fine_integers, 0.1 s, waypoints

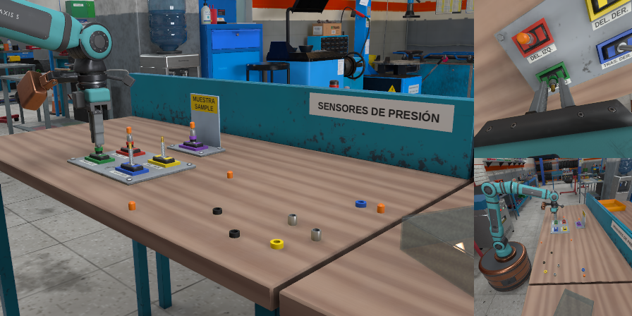R 663 299 60, 0 0 -100, 15 -99 0, 22. Camera 543 -873 296, 36 90 -25, 92 -38 -2
66261,29875,6027,31323,2318,-13,2180

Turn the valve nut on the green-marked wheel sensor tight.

66274,29913,6053,31317,2228,-18,0
